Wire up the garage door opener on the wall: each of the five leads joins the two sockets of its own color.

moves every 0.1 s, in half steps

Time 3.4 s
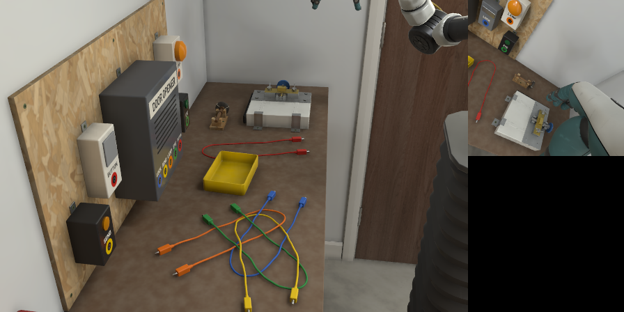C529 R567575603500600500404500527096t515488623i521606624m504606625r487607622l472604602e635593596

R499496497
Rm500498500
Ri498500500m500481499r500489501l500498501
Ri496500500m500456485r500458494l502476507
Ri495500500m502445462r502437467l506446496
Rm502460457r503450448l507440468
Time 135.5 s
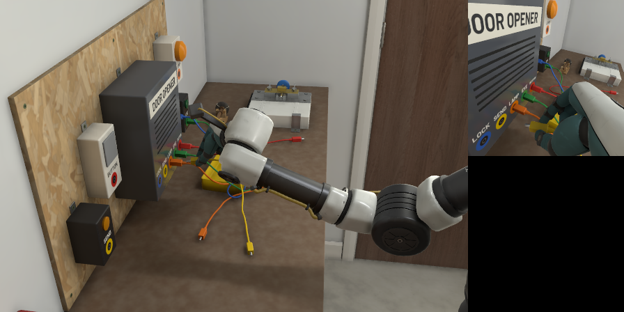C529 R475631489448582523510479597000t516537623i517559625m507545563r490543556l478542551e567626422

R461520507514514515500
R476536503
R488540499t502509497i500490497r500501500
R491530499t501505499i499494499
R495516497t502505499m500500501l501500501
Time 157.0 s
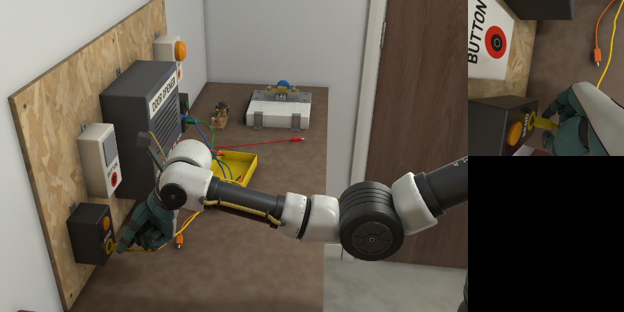C529 R442647434427554458512571569002t506540620i515569626m507545563r490543556l478542551e549613405

R526502501498492492500i500497500
R523502501500492493500
R514500500i500499500
Rt501497501m500499502r500499501l500499501
Rt505494503i500498500m500499506r500500503
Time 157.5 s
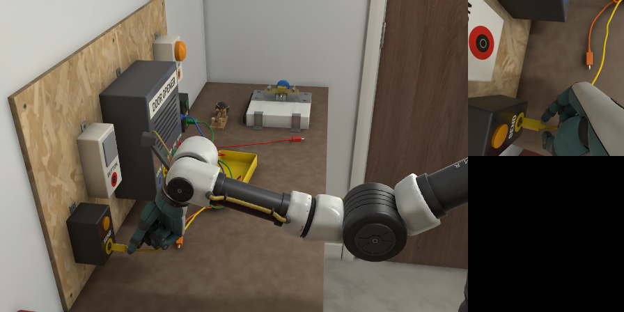C529 R446648435431556455512571570002t506538621i515567626m507544564r490543557l478541551e550615407

Rt507493503i500497500m500498507r500498506l501498505
Rt506495503m500500506r500499503
Rt505501502i500493500m500500506r500498507l501499507
Rt503503501i501493500r500499505
Rt502505500i501493499l500500503
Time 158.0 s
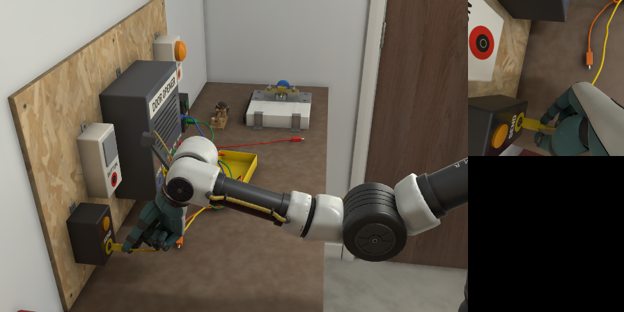C529 R446648435431556455512571570002t515535625i516560626m507543574r490540566l479539559e550615407

Rt501506498i501491497
Rt501508498i501490497m500500498r500500498l500500498
Rm500500497r500500497
Rm500500497l500500497
R499496497t501506498i502492497m500500497r500500497
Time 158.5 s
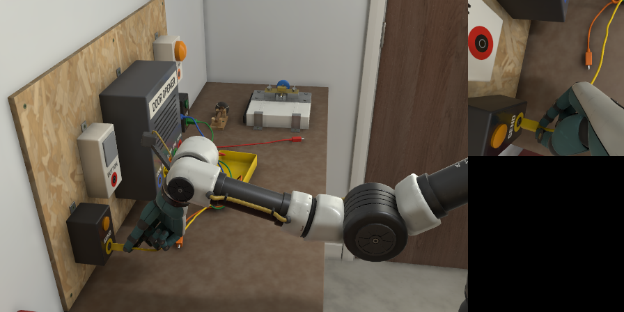C529 R446648435431556455512571570000t515539624i516555625m507543571r490540563l479539557e550615407

Rt501508497i502491497m500500497l500501498
Rt501508497i502491497m500500497r500500497l501501498
Rt500509497i501490497m500500497l501501498
Rt500510497i501489496m500500497r500501497l500501498
R497494498m500500497l500500498
R493494495t500508497i501492497r499501498l500500498
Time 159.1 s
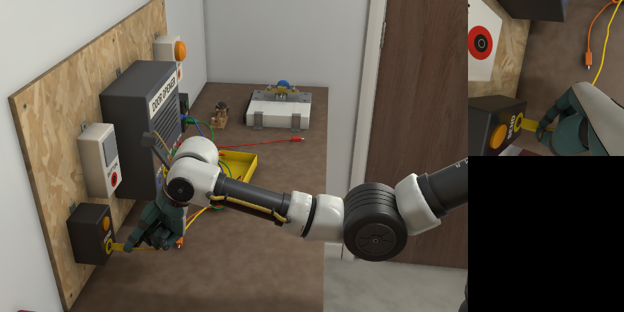C529 R446648435431557455512571570000t516540624i516554625m507544566r490541559l479541553e550615407

R491492496t500505498i501494498m500501498r499501498l500501498
R488492496t500503499i501496499m500501499l500501499
R486492495t501502500i501497499m500500501r500501500l500500501
R482490495t501501500m500500503r500500502l501499502
R479490495t501500500i500498499m500499504r500499503l501499503
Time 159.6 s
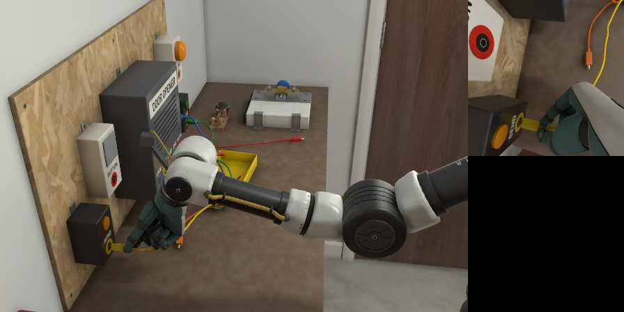C529 R445648434432557455513571569000t514541624i516556625m507544565r490542558l478541553e549613407

R476488496r500499503
R476488496m500500503r500499503l500499502
R475486495t501502500i501493499
Rt501506498i502489497m499500500r500501500
Ri502488496m500500497r500501497l501501498
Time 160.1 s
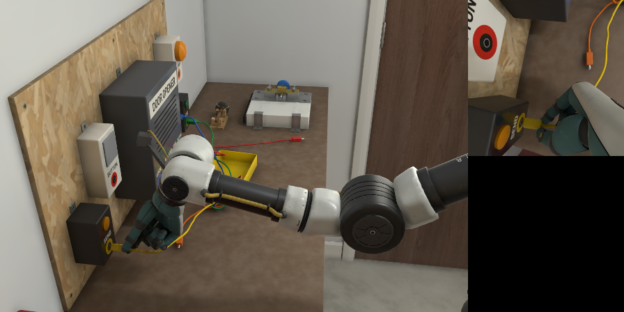C529 R445648435432558455514571569000t514541623i515559627m507544569r490541562l478539556e548612407

Rt501503499i502489497
Rt501501500i501491498
Ri501492498
Rt501500500i501493498m500500501r500500501l500500501
R474488492m500500502r500499502l500500502
R475486490t501499500m500500503r500499503l500499502
